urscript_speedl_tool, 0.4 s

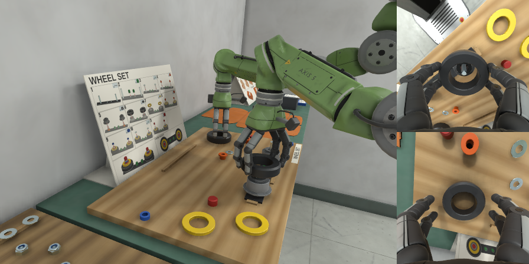R 96 326 981, 0 100 0, -7 0 -100, 107, tips 19 -61 146, 18 62 147, -18 62 147, -18 -62 147. L 168 282 603, 0 100 -1, -90 0 -44, 85, tips 19 53 147, 18 -48 147, -18 -47 147, -18 51 147. Base. Camera 387, 1 33 94, 100 -4 0

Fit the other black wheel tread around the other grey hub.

speedl(in_tool([0.000, 0.000, 0.000, 0.00, 0.00, 0.00]), a=5) # right
rq_move(37) # right
set_thumb([0.000, 0.000, 0.000]) # right
set_index([0.000, 0.000, 0.000]) # right
set_middle([0.000, 0.000, 0.000]) # right
set_ring([0.000, 0.000, 0.000]) # right
speedl(in_tool([-0.001, 0.000, 0.058, 0.00, 0.00, 0.00]), a=5) # left
rq_move(114) # left
set_thumb([-0.002, 0.004, 0.000]) # left
set_index([0.000, -0.007, 0.000]) # left
set_middle([0.000, -0.007, 0.000]) # left
set_ring([0.000, 0.006, 0.000]) # left
set_base([0.000, 0.000, 0.000])
